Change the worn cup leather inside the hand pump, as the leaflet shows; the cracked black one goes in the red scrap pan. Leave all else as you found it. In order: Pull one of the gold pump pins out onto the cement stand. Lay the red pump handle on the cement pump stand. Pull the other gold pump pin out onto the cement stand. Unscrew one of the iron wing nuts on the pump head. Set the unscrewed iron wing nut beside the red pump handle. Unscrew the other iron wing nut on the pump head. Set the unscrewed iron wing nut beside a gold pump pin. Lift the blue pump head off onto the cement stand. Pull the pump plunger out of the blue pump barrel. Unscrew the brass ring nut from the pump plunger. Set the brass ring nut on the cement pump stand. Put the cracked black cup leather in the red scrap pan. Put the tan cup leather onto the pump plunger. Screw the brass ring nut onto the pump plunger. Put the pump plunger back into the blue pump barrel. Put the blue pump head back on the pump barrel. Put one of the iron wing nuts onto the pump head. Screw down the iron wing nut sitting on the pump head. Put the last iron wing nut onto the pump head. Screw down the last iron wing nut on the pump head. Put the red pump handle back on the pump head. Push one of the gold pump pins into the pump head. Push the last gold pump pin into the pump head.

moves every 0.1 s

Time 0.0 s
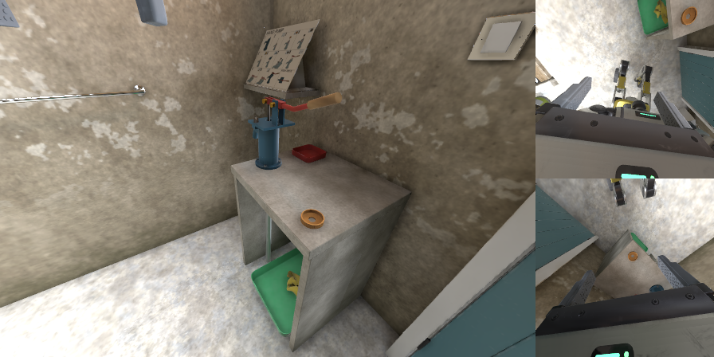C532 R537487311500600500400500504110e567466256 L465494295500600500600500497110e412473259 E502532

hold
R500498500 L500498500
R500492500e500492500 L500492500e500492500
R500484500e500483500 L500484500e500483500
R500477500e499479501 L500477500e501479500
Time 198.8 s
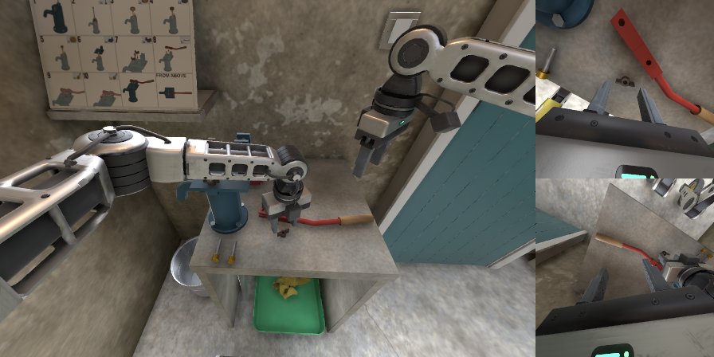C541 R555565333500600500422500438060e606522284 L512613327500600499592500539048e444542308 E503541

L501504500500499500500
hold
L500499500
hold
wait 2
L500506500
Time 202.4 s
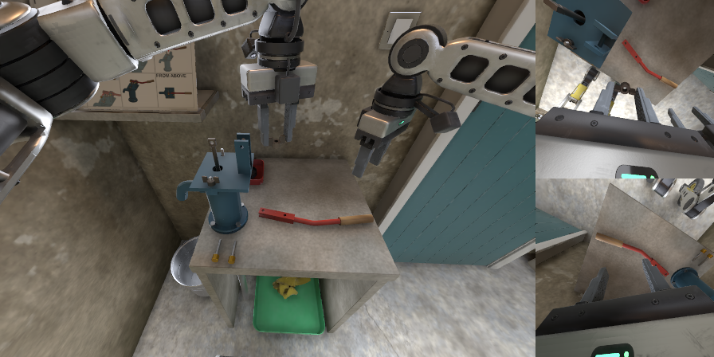C541 R555565333500600500422500438060e606523284 L503546334500600500594500533037e440509305 E503541

L458492531500508500500e477490494
L456498533500508500500
L455500533500509501500
L456500532500509501500
L458503530501508500500
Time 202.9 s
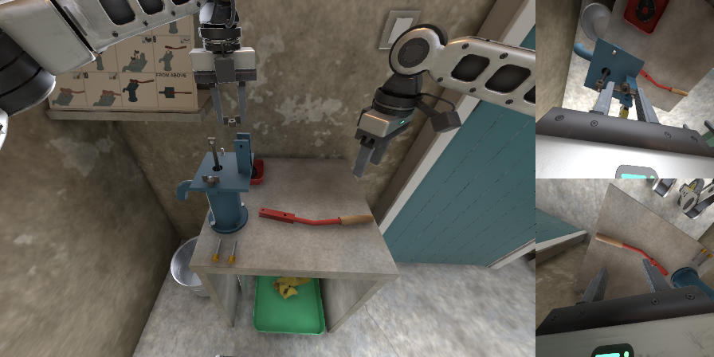C541 R555565333500600500422500438060e606522284 L481545350500600499598500519037e429508303 E503541

L466517525501507500500
L477532517500505501500
L489539509500503501500
L498538503
L501529500
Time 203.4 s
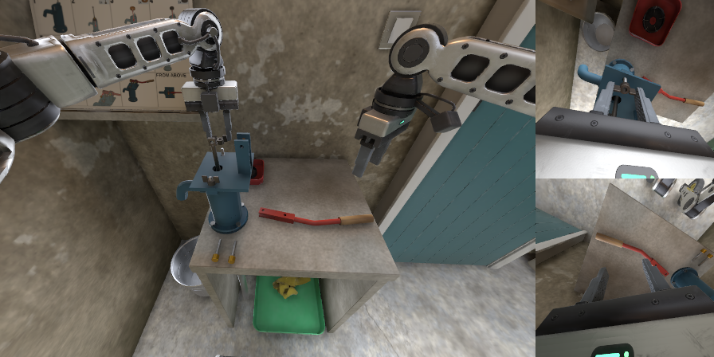C541 R555565333500600500422500438060e606522284 L470562358500600500599500511037e423517304 E503541

L500517499
L500508499
L500502500
hold
hold
hold
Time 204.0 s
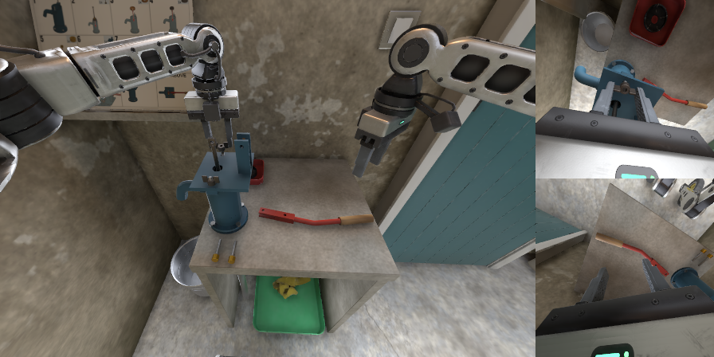C541 R555565333500600500422500438060e606522284 L470566358500600500599500511037e422519304 E503541

R499505500500497500484 L500505500
R497511501500493500500 L500511500500504500500
R494519501500489500500 L500509500500523500500
R493524501500485500500 L500503500500539500511
R492527502500483500500 L500500500500529500500
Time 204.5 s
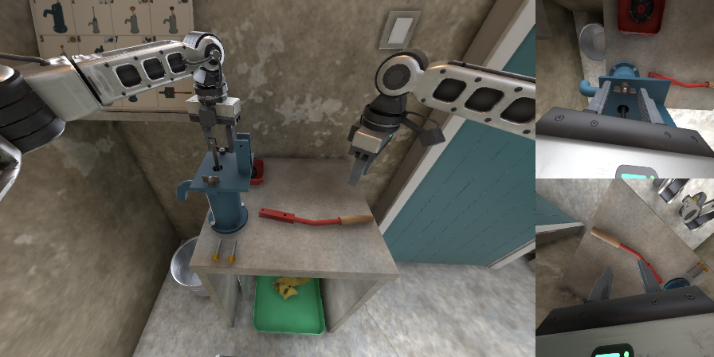C541 R552574333500600499435499424044e605526285 L470569358500600500597500474048e422521304 E503541

R492529502500483499500 L500500501
R492529502500483500500 L502498507
R492528502500482500500e495509505 L503496512
R492528502500482500500e495507504 L496497511
R491528501500483500500 L488499505500499500500
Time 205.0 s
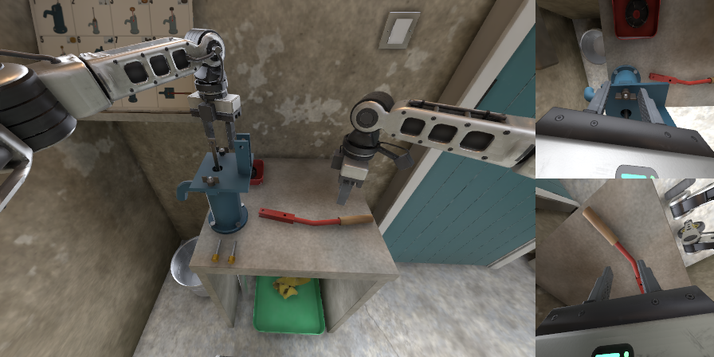C541 R548590334500600499465499406044e602532287 L469568362500600500596500471049e425521305 E503541

R491528502500483500500 L489500493500498500500
R492528502500483500500 L489500484500496501500
R491528501501483500500 L485500481500495501500
R490528502501483500500 L482500485500495501500
R493526502500484500500 L483500492500496501500
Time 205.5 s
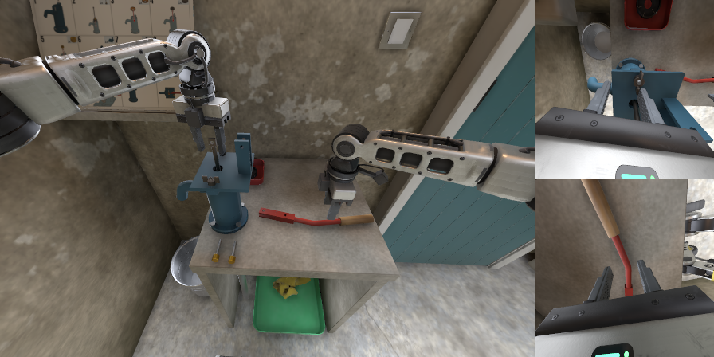C541 R543606335501600500497500400044e598540290 L463568354500600500597500478048e415521302 E503541

R494522501500486500500 L485500500500497500500
R496516501500490500500 L486500508500496500500
R496510501500494500500 L490500515500495500500
R499505501 L498501519500496501500
L505501520500496501500
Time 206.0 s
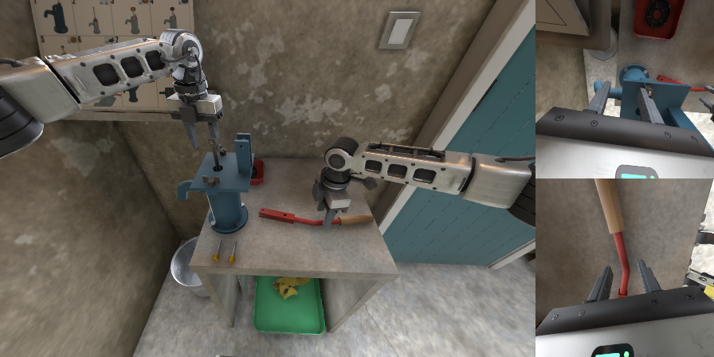C541 R541613336501600500511500401044e595543291 L459568361500600500599500485048e416521302 E503541

R500500500500500500500 L511501516500496500500
L515500508500496500500
L516500498501496500500
L515500491501496500500e499497499
L511500483500496500500e491496496
